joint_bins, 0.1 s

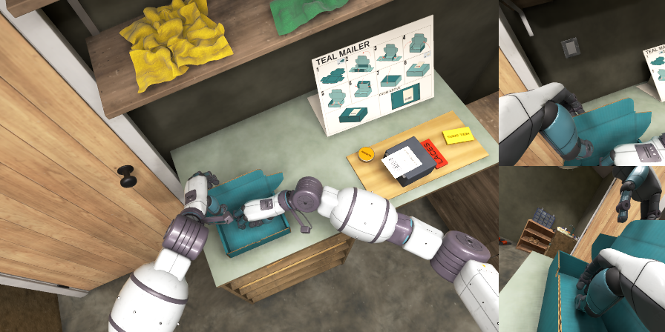R joints 67 16 -55 85 78 -45 -34, 714 218 27, 6 44 -89, 25 86 44, 10, tips 22 44 151, 30 74 154, 6 74 155. L joints 87 64 -60 113 54 -60 62, 759 266 235, 18 -29 -94, -98 -10 -15, 58, tips 21 -19 153, 30 -97 155, 6 -97 155. Torso joints 486. Base. Camera 335 148 1200, 44 0 -90, -29 -95 -15

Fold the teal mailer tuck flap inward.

128 128 128 128 127 128 129 100 128 128 128 128 128 128 128 128 128 126 132 130 135 128 127 132 124 128 128 128 128 128 128 128 128 128 128 128 128 128
